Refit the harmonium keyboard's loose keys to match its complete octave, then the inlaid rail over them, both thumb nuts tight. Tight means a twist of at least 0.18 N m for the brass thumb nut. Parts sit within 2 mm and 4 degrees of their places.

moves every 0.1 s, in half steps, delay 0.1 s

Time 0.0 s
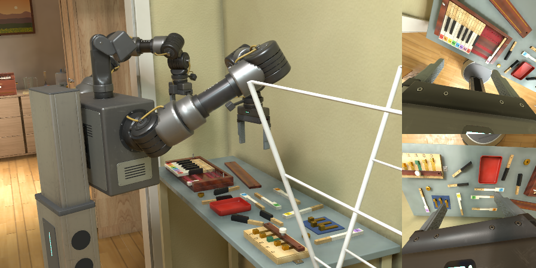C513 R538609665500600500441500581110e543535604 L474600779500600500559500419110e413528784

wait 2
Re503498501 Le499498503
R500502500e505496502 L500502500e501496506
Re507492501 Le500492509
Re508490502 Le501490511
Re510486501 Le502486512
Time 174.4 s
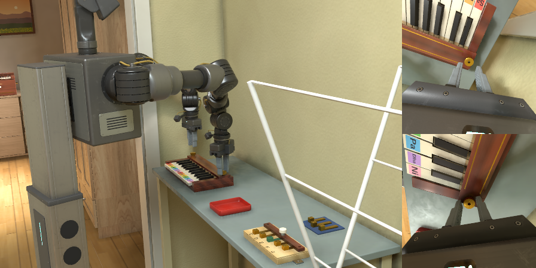C513 R514657748500600500542500591032e512552697 L482648829500600500450500587030e430552806

R500500500500462500500
hold
R502500499500508500500
R500500500500550500500
R500500500500596500500
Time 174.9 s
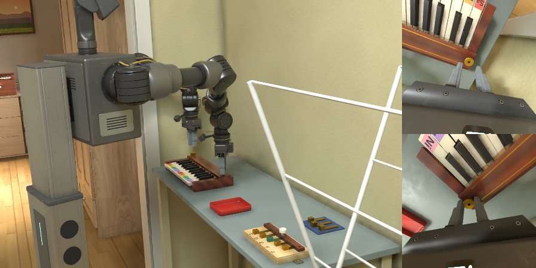C513 R514657748500600500520500598024e512552697 L482648829500600500450500587030e430552806

R500500500500628500500
R500500500500634500500
R500500500500634500500
R500500500500636500500
R499500498500634500500
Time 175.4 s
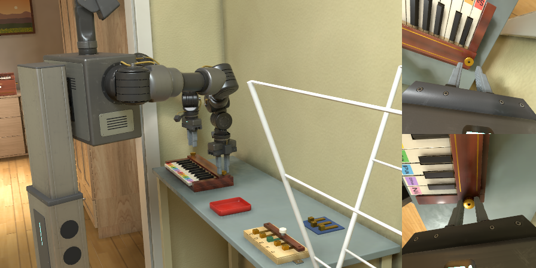C513 R514657749500600500594500533024e514560694 L482648829500600500450500587030e430552806

R499500498500634500500
R499500498500634500500e502522492
R499500498500634500500e501508497
R499500498500634500500e500502500
R497500499500634500500e500504500
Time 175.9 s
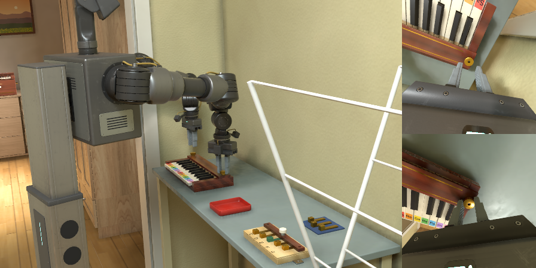C513 R514657748500600500571500430024e515564693 L482648829500600500450500587030e430552806

R497500499500634500500e499502503
R497500499500632500500e499498503
R497500499500632500500e499498503
R497500499500634500500e499500503
R497500499500636500500e499502503
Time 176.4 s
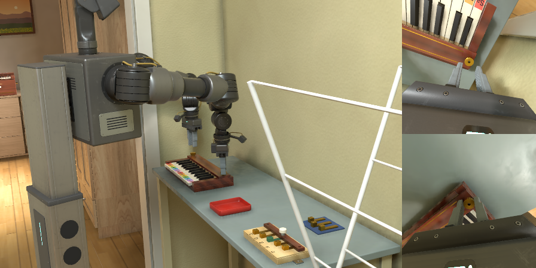C513 R514657748501600500469500405024e515564693 L482648829500600500450500587030e430552806

R498500501500636500500e497500504
R498500501500636500500e498502501
R498500501500636500500e498500501
R498500501500634500500e499502498
R498500501500634500500e499500498
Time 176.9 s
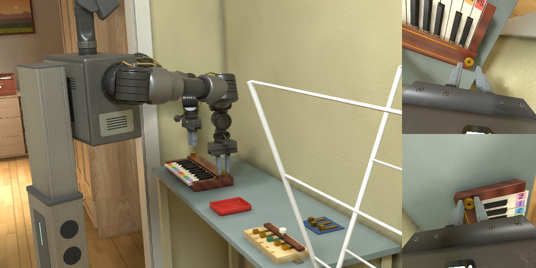C513 R514657748500600500401500486024e514564693 L482647829500600500450500587030e430552806

R499500503500634500500e498502501
R499500503500626500515e498502501
R499500503500584500507
R501500502500538500500
hold
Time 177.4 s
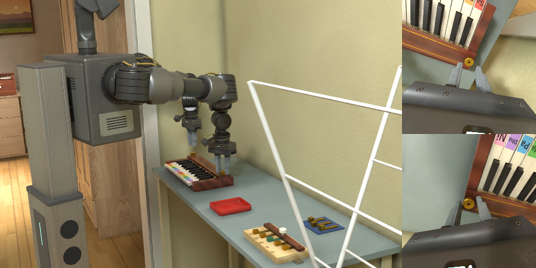C513 R514657748500600500429500570034e514565693 L482648829500600500450500587030e430552806

R501500497500492500500
R499500498500450500500
R500498500500404500500
R500498500500372500500e498466508
R500498500501368502500
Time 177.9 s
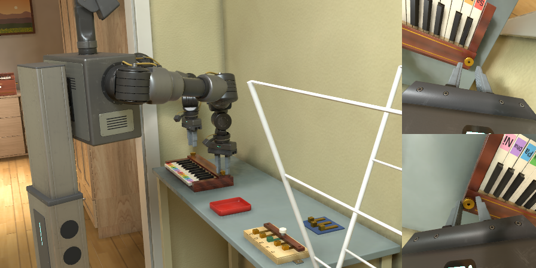C513 R514657748500600499408500538031e514562694 L482648829500600500450500587030e430552806

R499500498501366502500
R499500498500366500500e492464511
R500500500502364499500
R500498500500364500500e493478508
R500498500500368500500e498492501
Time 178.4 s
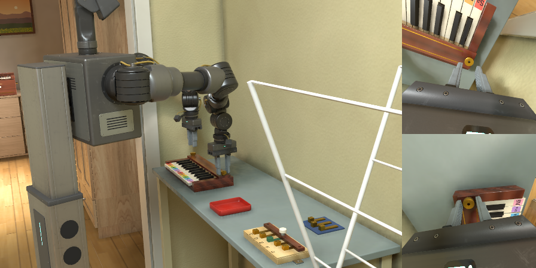C513 R514657748500600500425500434031e513554696 L482648829500600500450500587030e430552806

R500500500500366500500e498496501
R500502500500366500500e499500498
R500500500500366500500e501502497
R500498500501366502500e503502498
R499498498500366500500e502498499
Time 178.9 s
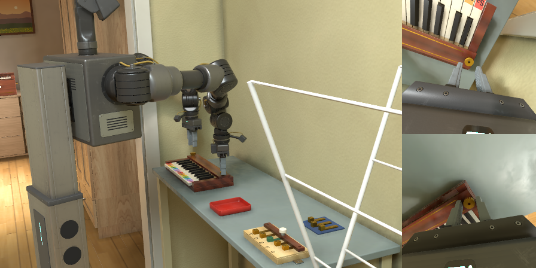C513 R514657748500600500525500403031e513554696 L482648829500600500450500587030e430552806

R499500498500366500500e499496498
R500502500500366500500e497498499
R501500502501364502500e500500500
R500500500501364502500e502500499
R500500500500368500500e499500498
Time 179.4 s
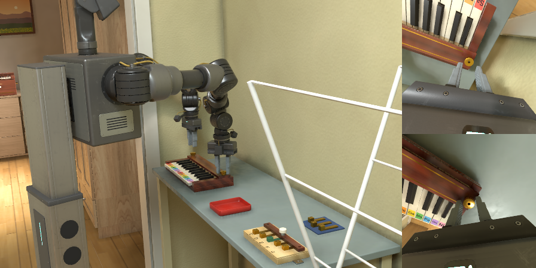C513 R514657748500600500598500481031e513554696 L482647829500600500450500587030e430552806

R499500498500366500500e500502500
R500498500500366500500e499500498
R500498500501366502500e501498502
R500500500501368502500e499498498
R500500500500366500500
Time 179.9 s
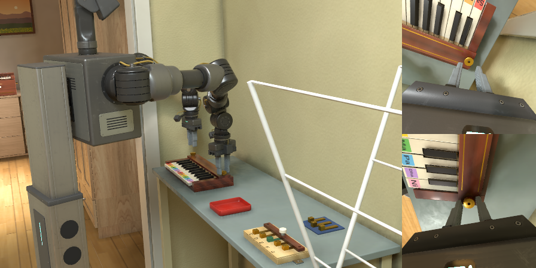C513 R514657748500600500561500579031e513554696 L482648829500600500450500587030e430552806

R500500500500366500500
R500500500500372500468
R499498498500416500500
R499498498500462500500
hold
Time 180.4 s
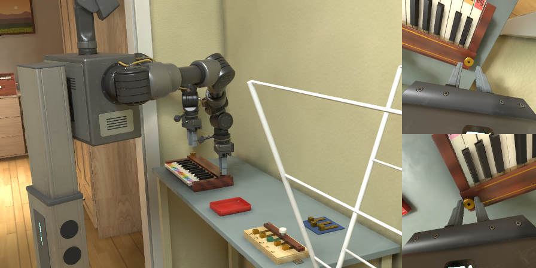C513 R514657748500600500474500597024e510549699 L482648829500600500450500587030e430552806

hold
hold
R500498500500550500500
R500498500502598499500
R500498500502630499500
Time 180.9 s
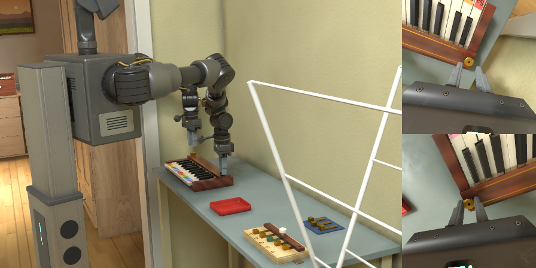C513 R514658748500600500501500600024e511551698 L482648830500600500450500587030e430552806

R500498500500634500500
R500498500500636500500
R500498500500634500500
R500498500500632500500
R500498500500634500500
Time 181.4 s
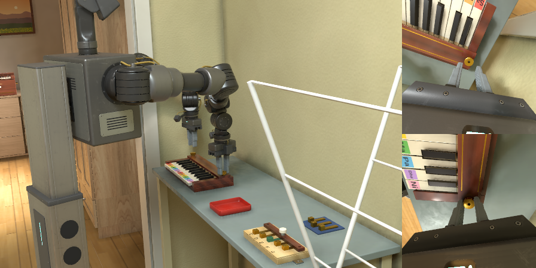C513 R514658748500600500590500543024e514559694 L482648830500600500450500587030e430552806

R500498500502634499500
R500498500500636500500
R499498498500634500500e502518492
R499498498500634500500e501504497
R499498498500634500500e502498499
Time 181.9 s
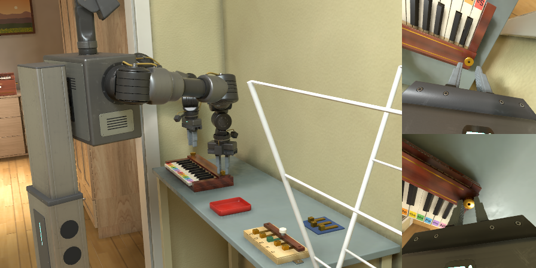C513 R514658748500600500578500438024e515564693 L482648829500600500450500587030e430552806

R499498498500632500500e501498502
R497498499500632500500e500500504
R497498499500634500500e499498503
R497498499498634501500e497500504
R497498499498634501500e497500504
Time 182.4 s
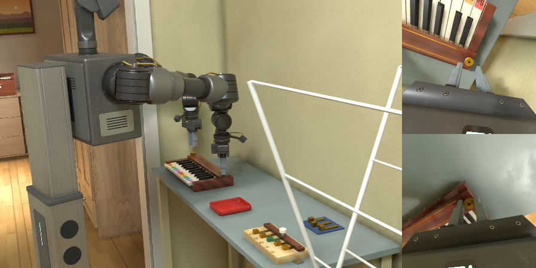C513 R514658748500600500479500402024e515564693 L482648829500600500450500587030e430552806

R498498501498634501500e497502502
R498498501498632501500e497498502
R498498501500634500500e499496503
R498498501500634500500e501498502
R498498501500636500500e501502502
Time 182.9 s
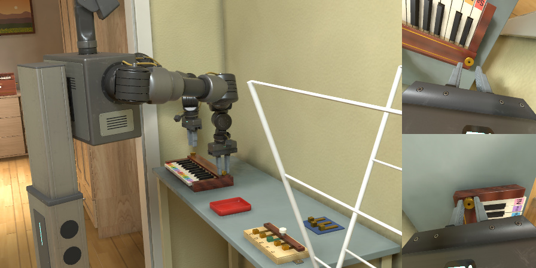C513 R514658748500600500403500474024e515564693 L482648829500600500450500587030e430552806

R498498501500636500500e500502500
R498498501500634500500e500498500
R500498500500624500515
R500498500500586500508e501504502
R500498500500540500500
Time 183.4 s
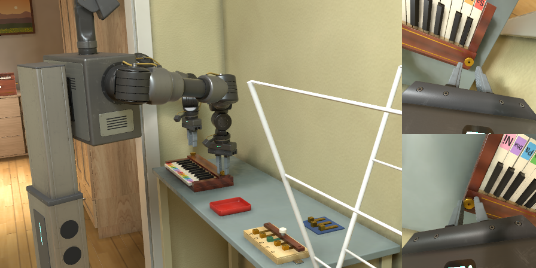C513 R514658748500600500427500569024e515566692 L482648829500600500450500587030e430552806

hold
R499500498500492500500
R500500500500450500500
R500500500500404500500
R500500500500374500500
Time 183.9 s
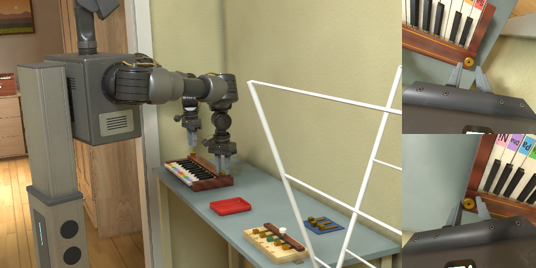C513 R514658748500600500412500548032e515563693 L482648829500600500450500587030e430552806

R499500498500366500500e496466514
R500498500500366500500
R500498500500366500500
R500500500500366500500
R499500498500366500500
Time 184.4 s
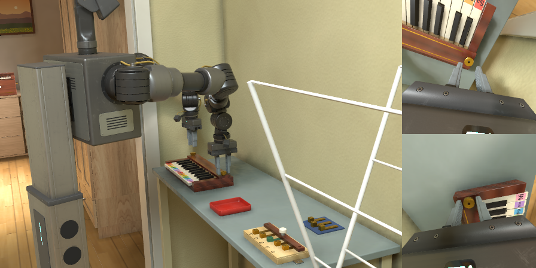C513 R514658748500600500418500443032e513556696 L482648829500600500450500587030e430552806

R500498500500366500500e497488506
R500498500500366500500e500498500
R500500500500366500500e501502497
R501500497500366500500e502498499
R500500500500366500500e500500500
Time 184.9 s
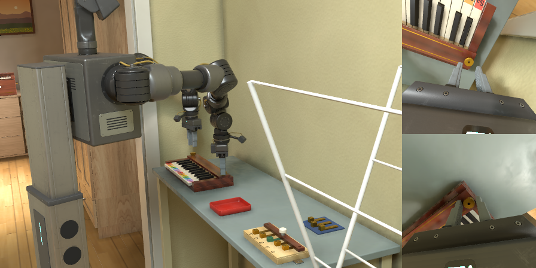C513 R514657748501600500515500401032e513554696 L482648829500600500450500587030e430552806

R500500500500366500500e500500500
R498500501500368500500e499500503
R500500500501366502500e502498499
R500500500501366502500e503500501
R500500500500366500500e501502497
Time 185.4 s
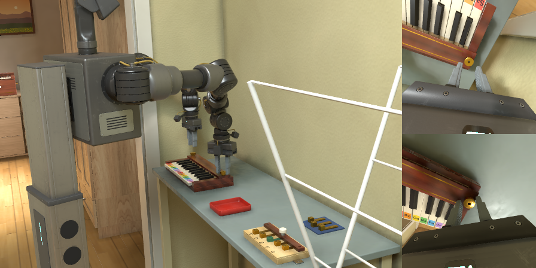C513 R514658748500600500595500469032e513554696 L482648829500600500450500587030e430552806

R500498500500364500500e501504497
R499500498500366500500e502504499
R500498500500366500500e500498500
R499500498500366500500e499496498
R500500500501364502500e500498500
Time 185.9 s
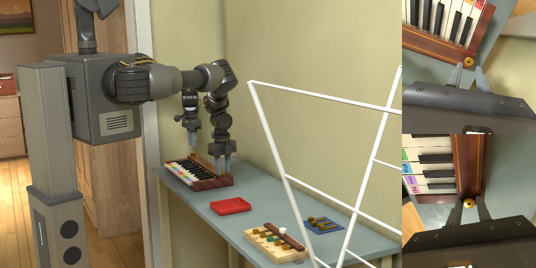C513 R514658748500600500570500572032e513554696 L482648829500600500450500587030e430552806

R500500500501366502500
R500500500500364500500
R500500500500374500468
R500498500500416500500
R499500498500462500500
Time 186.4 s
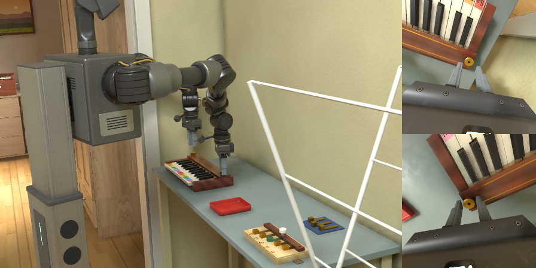C513 R514658748500600500476500597028e510549698 L482648829500600500450500587030e430552806

hold
R500498500
hold
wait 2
R500498500500546500500
R500498500500590500500
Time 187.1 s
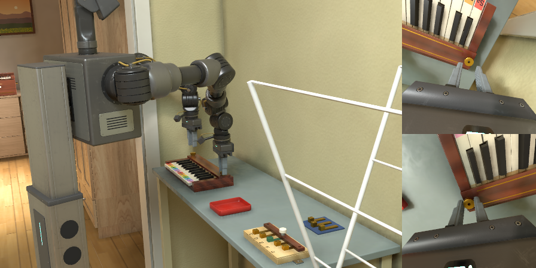C513 R514658748500600500474500597024e511549698 L482648829500600500450500587030e430552806

R500498500500620500500
R500498500500624500500
R500498500500624500500
R500498500500624500500
R500498500500624500500
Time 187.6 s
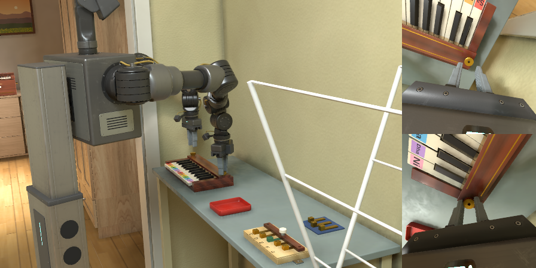C513 R514658748500600500565500576024e514557695 L482648830500600500450500587030e430552806

R500498500500624500500
R499498498500624500500
R499498498500622500500
R499498498500624500500
R499498498500624500500e501514497
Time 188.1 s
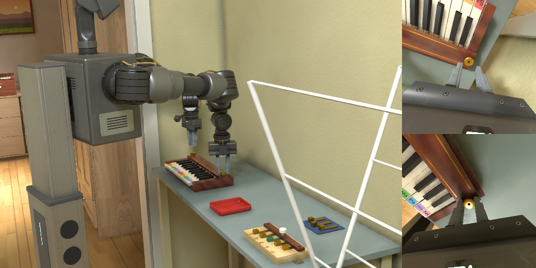C513 R514658748500600500599500484024e515564693 L482648830500600500450500587030e430552806

R499498498500624500500e500500500
R499498498500622500500e500494504
R499498498500622500500e501498502
R497498499500620500500e500500500
R497498499500610500500
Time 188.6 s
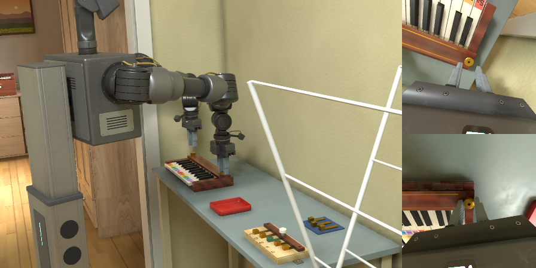C513 R514658748500600500538500407024e515564693 L482648829500600500450500587030e430552806

R497498499500596500500e500500500
R497498499500588500500e500496504
R497498499500584500500e500492504
R497498499500584500500
R497498499498584501500e497500499
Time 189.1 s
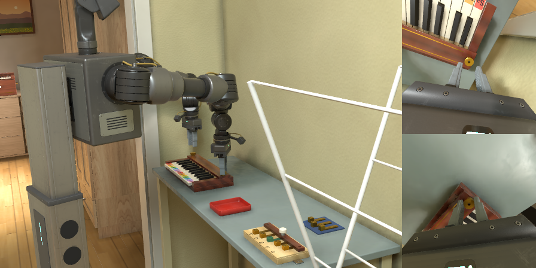C513 R514658748500600500462500408024e515565693 L482648829500600500450500587030e430552806

R498498501500586500500
R498498501500586500500e498494505
R498498501500586500500
R498498501500580500500e499492503
R500500500500488500500e500498500
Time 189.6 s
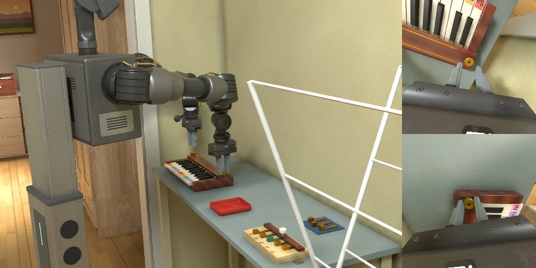C513 R514658748500600500411500454025e514565693 L482648829500600500450500587030e430552806

hold
hold
hold
hold
R500500500500500500515
R500500500500500500510
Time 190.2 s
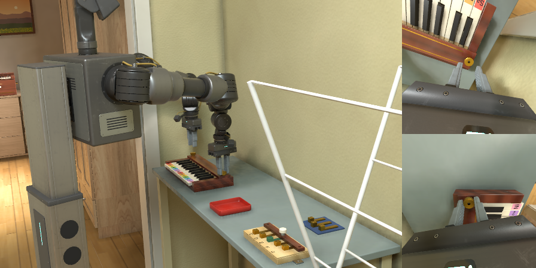C513 R514658748500600500418500443024e514564693 L482648829500600500450500587030e430552806

hold
hold
R499498498
R499492498
R500480500
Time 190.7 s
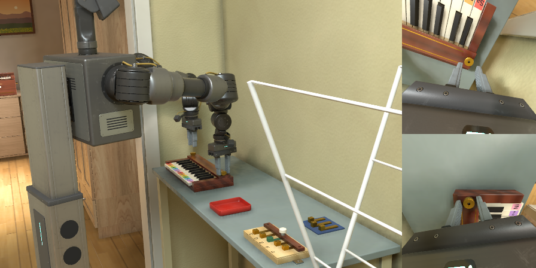C513 R514657748500600500418500443034e515564693 L482648829500600500450500587030e430552806

R502454499e510458497
R500430496e515432494
R489416481e524418482
R479424466e530424472
R470446446e535436460
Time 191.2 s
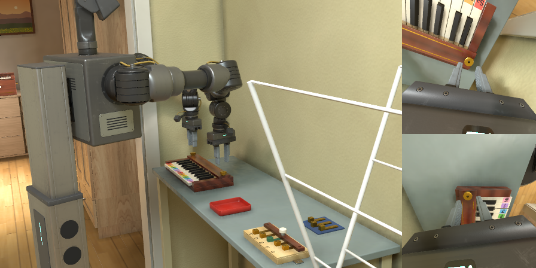C513 R512642745501600500418501443034e519550690 L482648830500600500450500587030e430552806

R465472437e535460455
R471490448
R481500467
hold
R495500496
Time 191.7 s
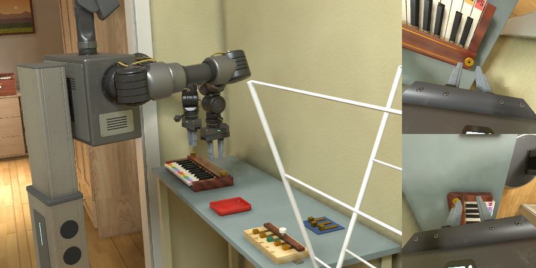C513 R507639735500600500418500443034e524545683 L482648829500600500450500587030e430552806

hold
R499500498
hold
hold
hold
R500502500
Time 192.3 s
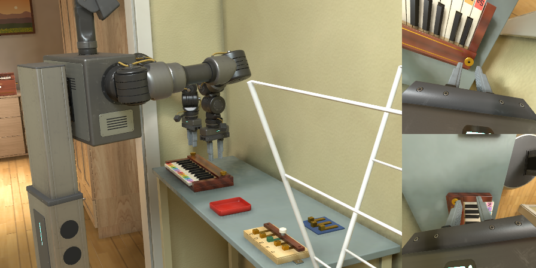C513 R507639735500600500418500443034e524545683 L482648829500600500450500587030e430552806

hold
hold
hold
hold
hold
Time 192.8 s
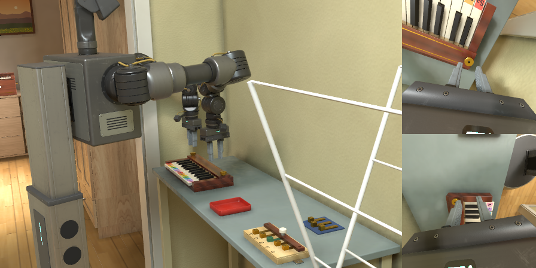C513 R507639735500600500418500443034e524545683 L482648829500600500450500587030e430552806

hold
hold
hold
hold
hold
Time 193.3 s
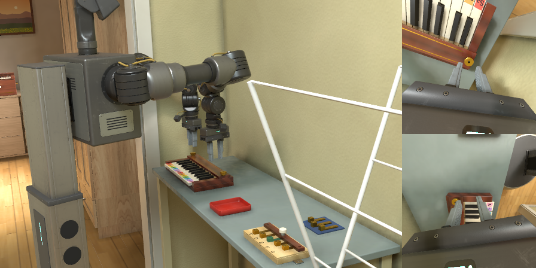C513 R507639735500600500418500443034e524545683 L482648829500600500450500587030e430552806

done
